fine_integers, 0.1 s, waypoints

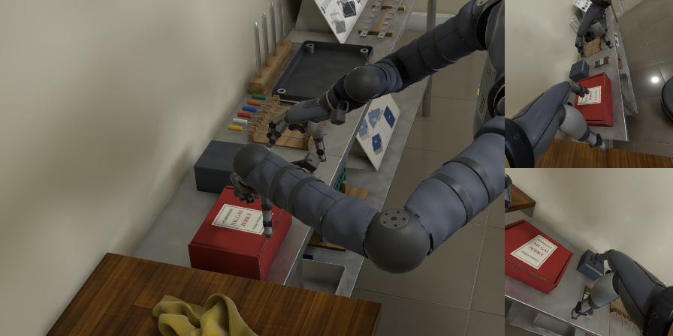R 497 -86 182, 20 -4 -98, 96 -19 20, 96, tips 15 -12 123, 24 106 124, 6 106 125, -10 41 65, -21 39 59. L 532 163 200, -1 -5 -100, -25 97 -5, 96, tips 15 12 123, 24 -105 124, 6 -107 126, -10 -40 66, -21 -39 59. Camera 293 1419 1182, 16 -81 -57, -99 -15 -7
49728,-8598,18188,23037,18858,1980,9600,1515,-1227,12300,2407,10580,12429,619,10624,12513,-976,4064,6540,-2148,3855,5920,53227,16330,19999,3928,-30992,784,9600,1486,1211,12302,2365,-10549,12421,644,-10656,12567,-991,-4035,6584,-2119,-3911,5933

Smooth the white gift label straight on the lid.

done
